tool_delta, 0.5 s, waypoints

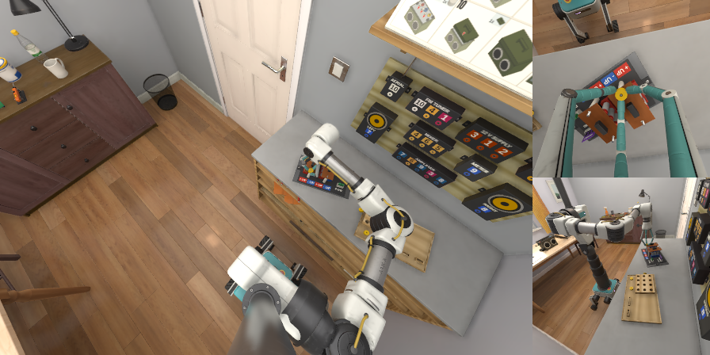R 221 954 457, 0 100 0, -10 0 100, 21, tips 0 -18 198, 14 8 198, -15 8 198. Base. Camera 1045, 0 92 40, 100 0 0

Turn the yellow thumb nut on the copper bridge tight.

R500500500500500484498t500506500i500500500m501500500 B500500500
